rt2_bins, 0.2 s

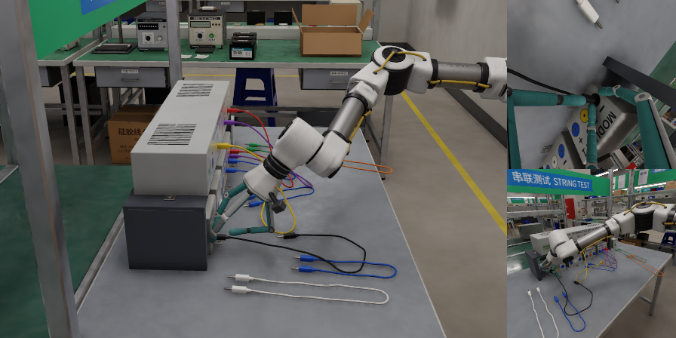R 861 63 821, 60 1 -80, 80 1 60, 24, tips 0 -16 168, 17 10 201, -16 10 199. Base. Camera 736 1152 1460, 4 -92 -40, -100 -4 0

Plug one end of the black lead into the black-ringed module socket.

0 121 128 126 128 130 127 221 128 128 128 132 130 129 125 128 128 128 128 128
